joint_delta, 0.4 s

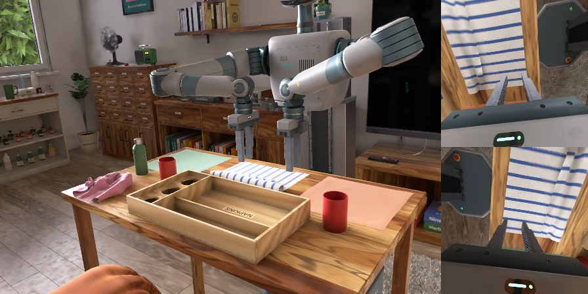R joints 85 26 -97 133 -100 88 17, 406 -101 36, 2 0 -100, 100 0 2, 40. L joints 99 33 -116 136 78 -68 14, 408 100 36, 1 0 -100, -100 0 -1, 40. Torso joints 606. Base. Camera 1449 682 460, -73 -63 -28, -64 77 -6

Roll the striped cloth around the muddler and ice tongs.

R495499492502498494505500 L492498496501494502505500 T498 B500500500
